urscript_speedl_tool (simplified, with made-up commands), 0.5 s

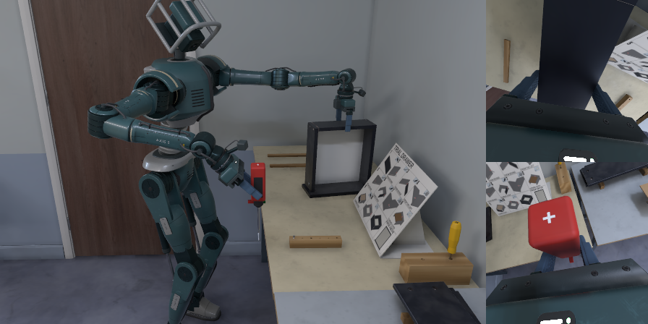R 37 539 1142, 73 69 0, -2 2 -100, 42. L 424 530 1778, 0 100 0, 17 0 -99, 95. Base. Camera 829, 0 36 93, 100 1 0

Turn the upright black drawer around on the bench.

right: speedl(in_tool([0.000, 0.000, 0.000, 0.00, 0.00, 0.00]), a=5)
right: rq_move(181)
left: speedl(in_tool([-0.001, 0.001, -0.009, 0.00, 0.00, 0.00]), a=5)
left: rq_move(59)
set_base([0.000, 0.000, 0.000])
